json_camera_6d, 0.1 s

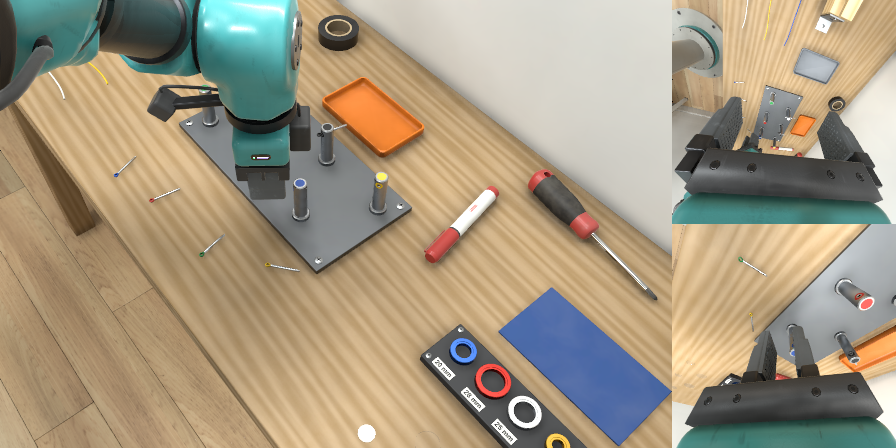R -75 -51 724, -2 59 81, -4 -81 59, 23. L -248 -393 714, -3 59 81, 68 -58 45, 94. Camera 645, 2 -59 -81
{"right": {"position": [-0.075, -0.051, 0.724], "rotation": [-0.999, 0.020, -0.038, -0.039, -0.807, 0.589], "gripper": 0.023}, "left": {"position": [-0.248, -0.393, 0.714], "rotation": [-0.736, -0.559, 0.381, 0.676, -0.583, 0.451], "gripper": 0.094}}

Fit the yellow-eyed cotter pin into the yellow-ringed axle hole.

{"right": {"position": [-0.083, -0.025, 0.720], "rotation": [-0.994, -0.099, 0.050, 0.110, -0.801, 0.589], "gripper": 0.023}, "left": {"position": [-0.248, -0.393, 0.714], "rotation": [-0.736, -0.560, 0.381, 0.676, -0.583, 0.451], "gripper": 0.094}}
